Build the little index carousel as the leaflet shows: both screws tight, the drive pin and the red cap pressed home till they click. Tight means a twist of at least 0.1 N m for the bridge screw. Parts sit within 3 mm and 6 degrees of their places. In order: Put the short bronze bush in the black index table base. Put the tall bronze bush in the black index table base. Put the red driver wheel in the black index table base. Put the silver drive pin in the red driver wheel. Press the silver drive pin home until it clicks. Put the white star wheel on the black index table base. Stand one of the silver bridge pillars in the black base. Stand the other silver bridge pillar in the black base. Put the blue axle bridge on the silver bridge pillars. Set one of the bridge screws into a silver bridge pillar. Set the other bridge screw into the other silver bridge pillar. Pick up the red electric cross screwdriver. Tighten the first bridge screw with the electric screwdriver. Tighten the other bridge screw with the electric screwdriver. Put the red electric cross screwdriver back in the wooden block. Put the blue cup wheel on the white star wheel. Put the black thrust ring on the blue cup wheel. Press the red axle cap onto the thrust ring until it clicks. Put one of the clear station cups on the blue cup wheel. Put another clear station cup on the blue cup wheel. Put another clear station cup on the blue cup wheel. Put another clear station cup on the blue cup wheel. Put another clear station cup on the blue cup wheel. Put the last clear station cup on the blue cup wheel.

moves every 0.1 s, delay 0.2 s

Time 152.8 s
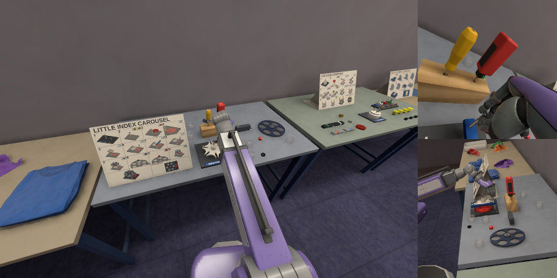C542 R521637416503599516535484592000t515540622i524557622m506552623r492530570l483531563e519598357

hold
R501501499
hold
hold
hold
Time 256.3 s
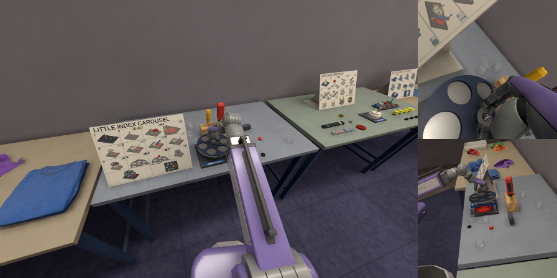C542 R510637395502600502444500583023t514528622i524565623m508567623r492528564l483531557e531594350

R501480498
R501480498
R501482499
R501486500
R500491500
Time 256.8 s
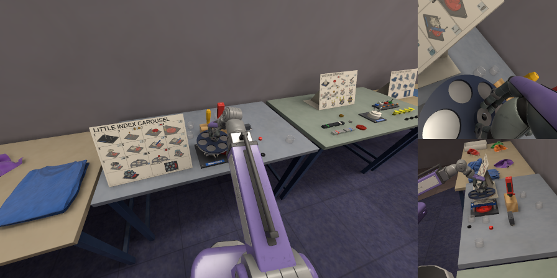C542 R507631393502600502444500583023t516527622i524565623m508566623r492528564l483531557e528589348

R500495499
hold
hold
hold
R501498500
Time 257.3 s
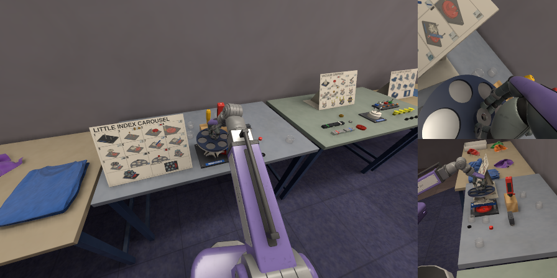C542 R510626395502600502444500583023t516527622i524565623m508566623r492528564l483531557e530585350

R501500501499499499500
R500502501
R500502500
R501502499
R501503499
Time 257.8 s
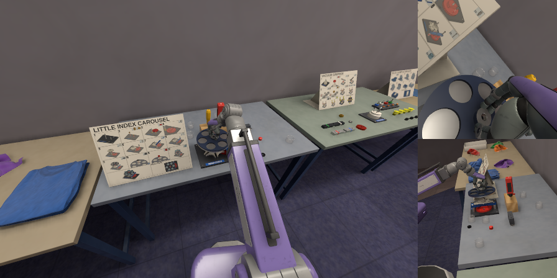C542 R510628396503600501443501582023t517527622i524565623m508566623r492528564l483531557e530586351

R501503499
R501503499
R501503499
R501503499
R500502499
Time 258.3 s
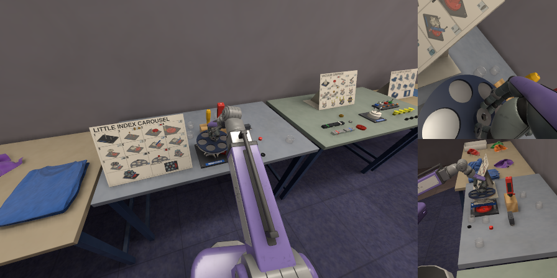C542 R507632394503600501443501582023t517527622i524565623m508566623r492528564l483531557e527589349

hold
R501497499
hold
hold
hold
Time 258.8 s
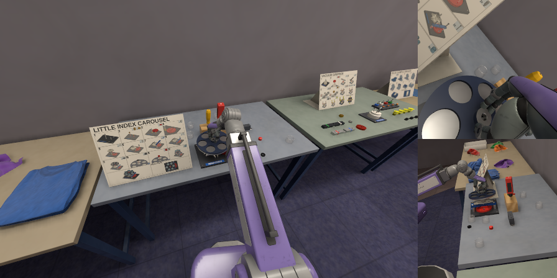C542 R509632396503600501443501582023t517527622i524565623m508566623r492528564l483531557e530589351

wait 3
R501498499
R500499499
R500499499500500499500
hold
hold
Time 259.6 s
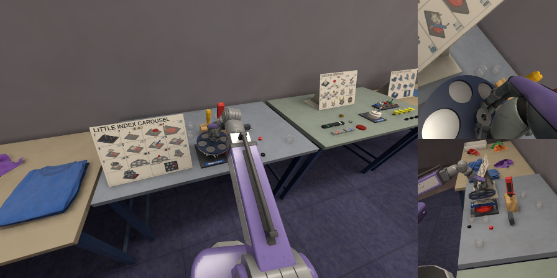C542 R509632396503600501443501582023t517527622i524565623m508566623r492528564l483531557e530590351

R501495500
R501491500
R501487499
R501484499
R501485499
